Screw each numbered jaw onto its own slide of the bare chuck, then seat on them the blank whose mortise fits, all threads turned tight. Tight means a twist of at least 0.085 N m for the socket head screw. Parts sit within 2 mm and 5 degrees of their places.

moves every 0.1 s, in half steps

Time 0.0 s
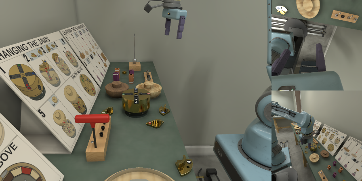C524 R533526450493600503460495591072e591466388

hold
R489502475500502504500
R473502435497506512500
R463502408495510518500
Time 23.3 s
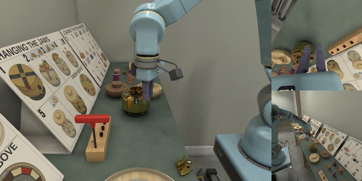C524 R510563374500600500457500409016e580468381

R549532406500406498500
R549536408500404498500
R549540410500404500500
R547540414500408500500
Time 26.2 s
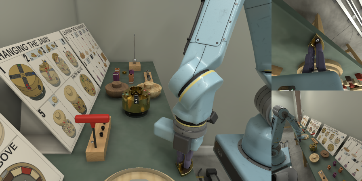C524 R530586337500600500580500440006e567472374

hold
hold
R500496500
R498488504500502500500
R487470527500514500500
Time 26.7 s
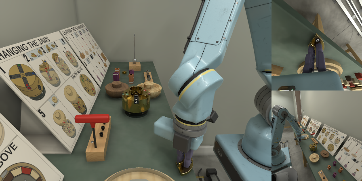C524 R530585337500600500580500440005e568472374

R473456557500528500500
R462452580500538500500
R455454592500542500500
R453460598500544500500
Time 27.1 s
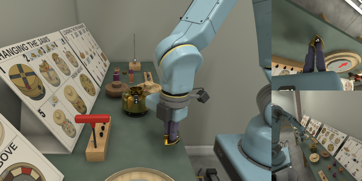C524 R522575353500600500562500421005e576469379

R451462600500544500500
R451464602500544500500
R451466602500544500500
R451468602500544500500
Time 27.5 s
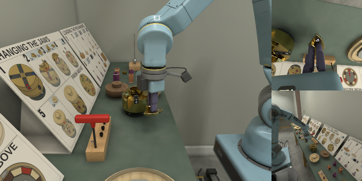C524 R512567375500600499533500405005e578469384

R453470598502542500500
R457476588502538500500
R464486570500530500500e480512533
R478508545500518500500
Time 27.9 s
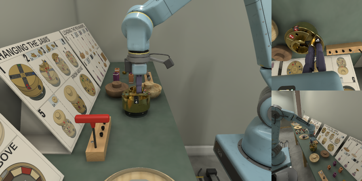C524 R503562393500600500505500400005e574471390

R491524520500508500500
R498520502
R500506500
hold
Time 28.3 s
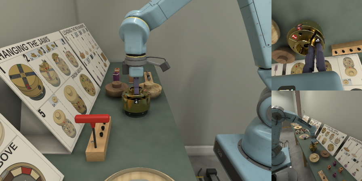C524 R502566396500600500502500400005e571473393

R500500500
hold
R500504502
R500508504
R500508504
R500504504
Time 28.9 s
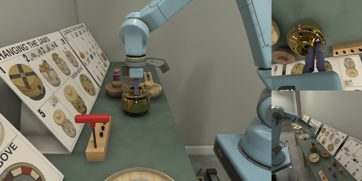C524 R501567397500600500502500400005e571473393

R500504504
R500506502
R500508500
R500508500
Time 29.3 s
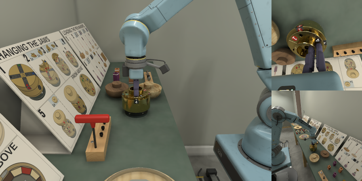C524 R501568397500600500502500400005e570473394

hold
hold
R500508500498500500510
hold
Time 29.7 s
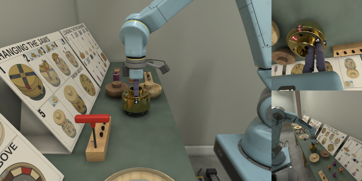C524 R501568397500600500502500400006e570473394

R500508498
hold
hold
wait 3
R500490502
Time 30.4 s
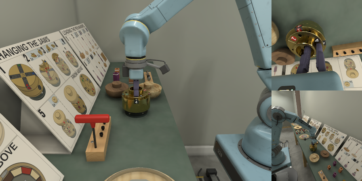C524 R501568396500600500502500400015e570473394

R498472500
R488452491
R475446481
R452468461
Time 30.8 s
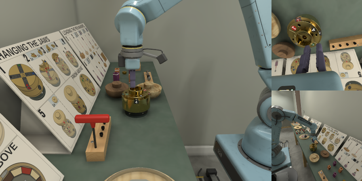C524 R497558394500600500502500400016e572472392

R433500446
R425532444
R433548448
R446556457
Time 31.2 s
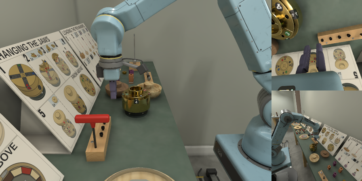C524 R483565382500600500502500400016e558479391

R458556466
R471552478
R485544487
R494526496
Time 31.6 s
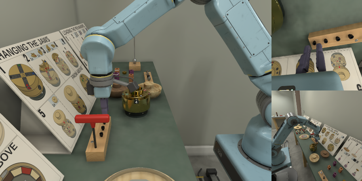C524 R477576378500600500502500400016e548485391

hold
R500500500
hold
hold
R502504500
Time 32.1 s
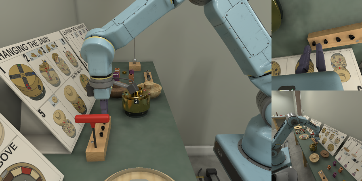C524 R477576378500600500502500400016e547485391

R504510500
R502514500
R500514502
R500510502
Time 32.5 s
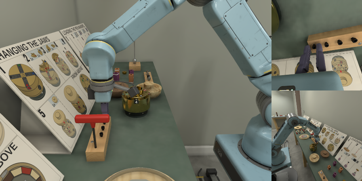C524 R478579378500600500502500400016e547486391

R500506504
hold
hold
R500498500500500500484
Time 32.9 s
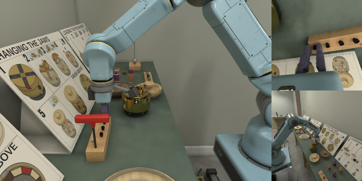C524 R478579379500600500502500400016e546486391

hold
R500500500
hold
hold
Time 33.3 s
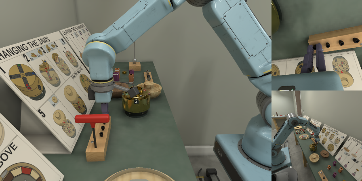C524 R477579379500600500502500400008e546486391

hold
hold
hold
R500490498e504498506
R502476500
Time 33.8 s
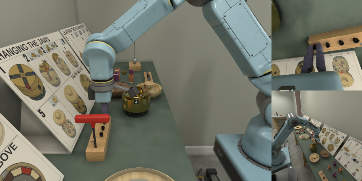C524 R478579379500600500502500400008e547486392

R514456509
R529440520
R546434534
R560440545
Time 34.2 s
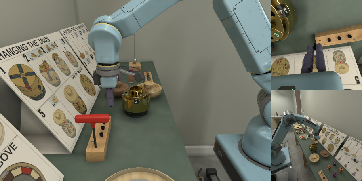C524 R483567383500600500502500400008e556480392

R571448554
R577456556
R577470556
R575484556
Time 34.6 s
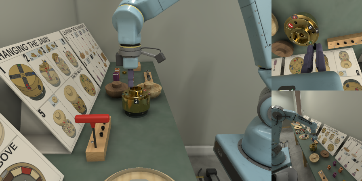C524 R499558394500600500502500400008e573471391

R562506547
R544524534
R525534521
R512534509
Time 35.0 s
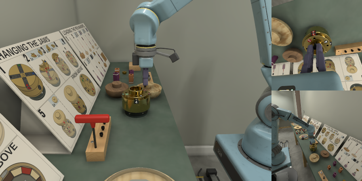C524 R510561402500600499502499400008e579469391

R502522502
hold
hold
hold
R500502502
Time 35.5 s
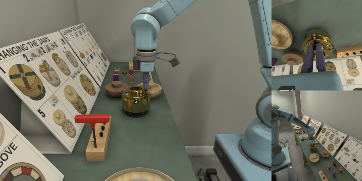C524 R510564402500600500502500400008e578470391

R500506502
R500510500
R500512500
R500512500
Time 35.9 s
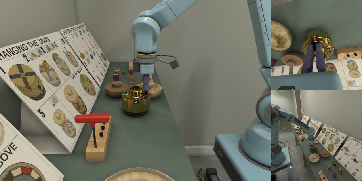C524 R510566403500600500502500400008e578470392

R500512500
hold
R498504502500500500500
hold
hold
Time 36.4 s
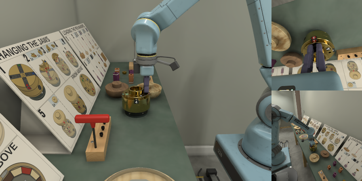C524 R510567402500600500502500400008e577470392

R500504502500500500510
R498504502500500500509
hold
R500500502
hold
R500500502
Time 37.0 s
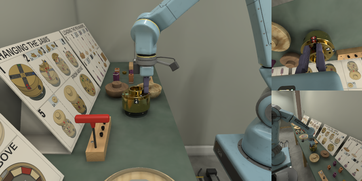C524 R510568402500600500502500400017e577471392

hold
hold
R500488502
R498474500
R492452494
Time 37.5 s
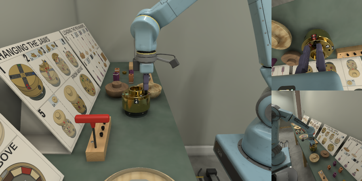C524 R510564402500600500501500400017e578470391

R481440481
R456456456
R437488437
R430520430e435526513
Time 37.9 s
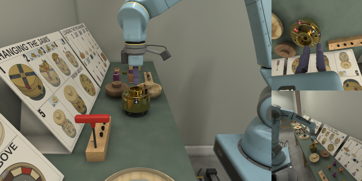C524 R499557392500600500502500400017e575471389

R432536430
R433546434
R435552435
R445552443
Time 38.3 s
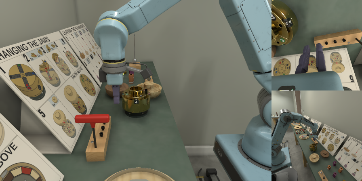C524 R485567378501600500502500400017e559478390

R452550451
R464542464
R473536473
R485520485
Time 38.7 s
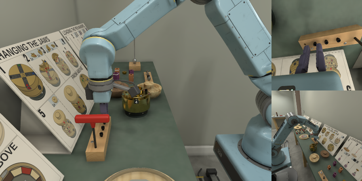C524 R478576370501600500502500400017e547485388

hold
hold
hold
R502504502
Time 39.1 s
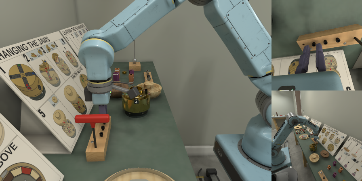C524 R478576370500600500502500400017e547485388

R502508502
R500514502
R500516502
R500510502
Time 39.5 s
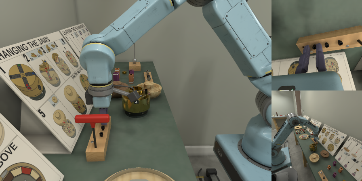C524 R478579371500600500502500400017e546486388

R500504504
hold
R500500502500500500483
hold
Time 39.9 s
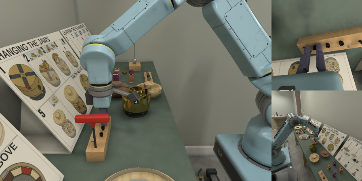C524 R478579371500600500502500400011e546486389

hold
hold
hold
hold
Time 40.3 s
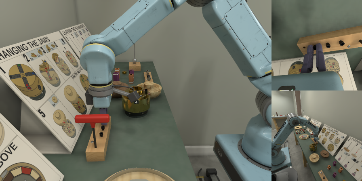C524 R478579371500600500502500400008e546486389

hold
hold
R500490498
R502478502
R509462518
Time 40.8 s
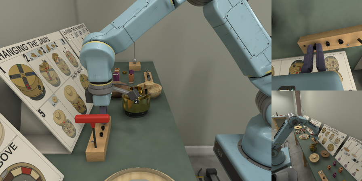C524 R478577371500600500502500400008e547485388

R518452541
R529452564
R536456576
R538462582
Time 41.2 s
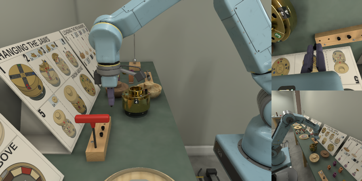C524 R483567384500600500502500400008e556480392

R538468580
R532480570
R527490557e527492519
R520504543e515498519
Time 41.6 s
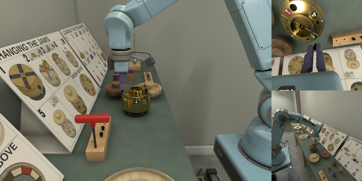C524 R491562399500600500502500400008e564476396

R513512529
R505510512
hold
hold
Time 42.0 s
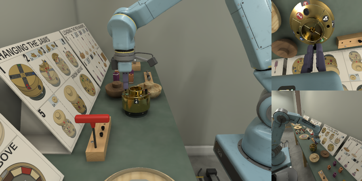C524 R492564403500600500502500400008e565476398

R500500500
R500502500
R500504500
R500506498
R502510498
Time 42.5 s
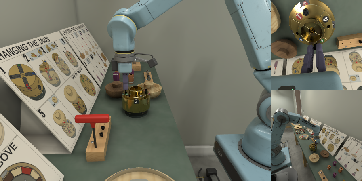C524 R493565402500600500502500400008e565477398

R502512500
R500512500
R498512500
hold
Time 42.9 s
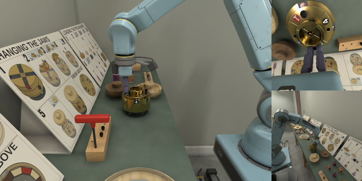C524 R493567402500600500502500400008e564477398

hold
R500502502500500500510
R500502502500500500509
hold
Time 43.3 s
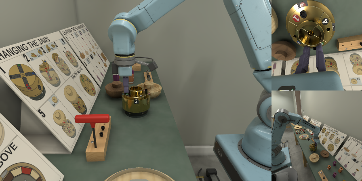C524 R493567402500600500502500400017e564477398

R500502502
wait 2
R500490502
R498474500500502500500
R493448486500506500500
